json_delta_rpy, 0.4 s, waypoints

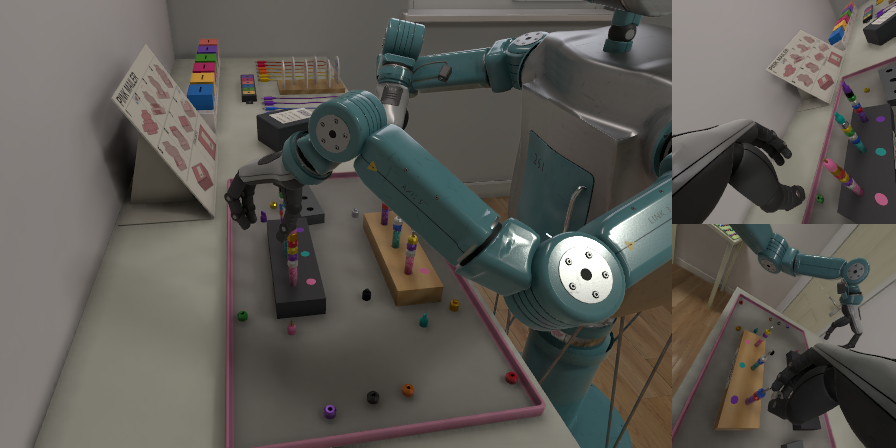R 431 -101 159, 0 0 -100, 48 87 0, 9, tips 15 34 124, 24 57 126, 6 58 125. L 671 106 173, 11 -8 -99, -78 61 -14, 40, tips 15 -19 124, 23 -75 125, 7 -74 125. Base. Camera 686 693 547, -17 -83 -54, -98 18 3

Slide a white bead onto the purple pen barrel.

{"right": {"position": {"x": 9.0, "y": 18.9, "z": -3.2}, "rotation": {"roll": 0.3, "pitch": -0.5, "yaw": -1.0}, "grip": 0.00, "thumb": {"thumb_x": -1.0, "thumb_y": 8.0, "thumb_z": -2.0}, "index": {"index_x": -0.8, "index_y": -4.2, "index_z": -2.1}, "middle": {"middle_x": 0.0, "middle_y": -3.0, "middle_z": -1.0}}, "left": {"position": {"x": 41.0, "y": 5.0, "z": -86.0}, "rotation": {"roll": -2.0, "pitch": -2.6, "yaw": 6.3}, "thumb": {"thumb_x": 0.1, "thumb_y": 0.2, "thumb_z": 0.0}}}
